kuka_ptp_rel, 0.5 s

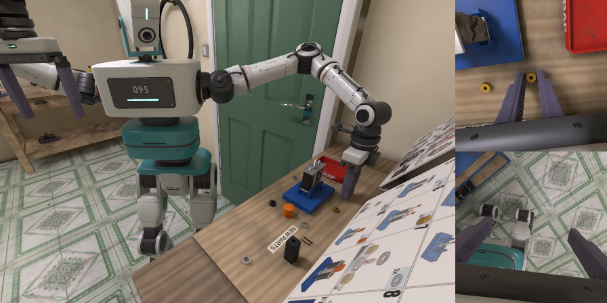R joints 132 44 -87 114 -48 105 -103, 304 -165 1158, 0 0 -100, 0 -100 0, 128. L joints 38 111 -64 91 108 -67 24, 250 648 874, 0 0 -100, -70 72 0, 21. Torso joints 342. Camera 784 307 1309, -88 -6 -48, -5 100 -2

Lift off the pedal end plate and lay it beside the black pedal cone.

R: PTP_REL {A1 -0.03, A2 -0.13, A3 -0.03, A4 -0.12, A5 -0.03, A6 0.00, A7 -0.01}
L: PTP_REL {A1 4.54, A2 5.39, A3 11.78, A4 2.30, A5 1.27, A6 -15.80, A7 -30.16}
L: GRIP(44.7)
